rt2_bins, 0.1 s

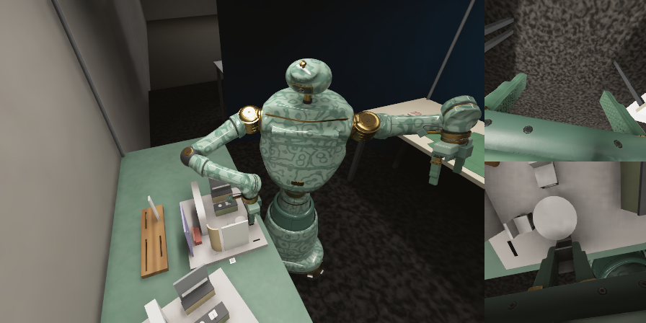R 355 -192 58, 1 1 -100, -86 -50 -1, 21. L 313 453 367, 20 16 -97, -60 80 0, 110. Base. Camera 1015 -50 908, -76 -19 -62, -21 98 -5

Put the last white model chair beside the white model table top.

0 128 128 126 129 129 129 255 128 128 128 128 128 128 0 128 128 128
